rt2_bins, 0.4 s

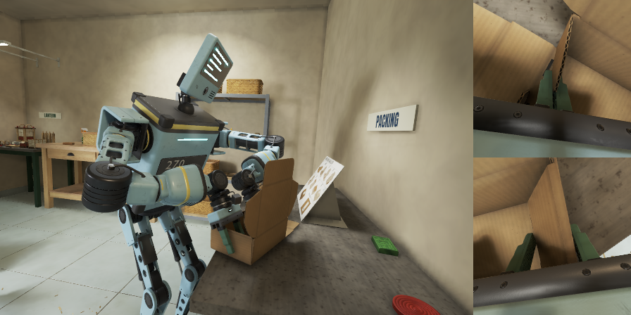R 503 -129 35, 50 0 -87, -2 -100 -1, 54. L 520 63 29, 54 15 -83, 29 -96 1, 2. Base. Camera 872 -676 391, -57 81 -12, 81 58 5

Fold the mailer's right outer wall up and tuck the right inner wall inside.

0 128 115 128 127 128 127 213 128 128 128 128 128 128 255 128 128 128
